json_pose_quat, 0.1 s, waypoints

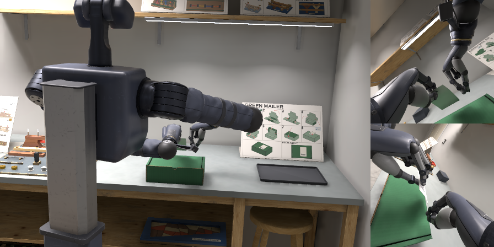R 612 -128 985, 4 17 -98, 25 95 17, 0, tips 15 43 124, 24 51 125, 7 51 125, -10 41 60, -21 40 54. L 541 -70 1031, 82 23 -53, -51 -14 -85, 0, tips 15 -41 124, 23 -52 125, 7 -52 124, -10 -43 56, -22 -42 51. Base. Camera -1027 -675 1504, 91 33 -23, 35 -94 3
{"right": {"position": [0.612, -0.128, 0.985], "rotation": [0.007, 0.126, 0.988, 0.087], "gripper": 0.000, "thumb": [0.015, 0.043, 0.124], "index": [0.024, 0.051, 0.125], "middle": [0.007, 0.051, 0.125], "ring": [-0.010, 0.041, 0.060], "little": [-0.021, 0.040, 0.054]}, "left": {"position": [0.541, -0.070, 1.031], "rotation": [0.384, -0.697, 0.530, -0.292], "gripper": 0.000, "thumb": [0.015, -0.041, 0.124], "index": [0.023, -0.052, 0.125], "middle": [0.007, -0.052, 0.124], "ring": [-0.010, -0.043, 0.056], "little": [-0.022, -0.042, 0.051]}, "base": [0.000, 0.000, 0.000]}

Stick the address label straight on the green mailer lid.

{"right": {"position": [0.610, -0.125, 0.984], "rotation": [0.008, 0.133, 0.987, 0.088], "thumb": [0.016, 0.046, 0.123], "index": [0.023, 0.049, 0.124], "middle": [0.006, 0.050, 0.125], "ring": [-0.010, 0.041, 0.059], "little": [-0.020, 0.040, 0.055]}, "left": {"position": [0.537, -0.073, 1.008], "thumb": [0.015, -0.050, 0.120], "index": [0.022, -0.046, 0.122], "middle": [0.006, -0.047, 0.122], "ring": [-0.011, -0.043, 0.056], "little": [-0.021, -0.042, 0.052]}}
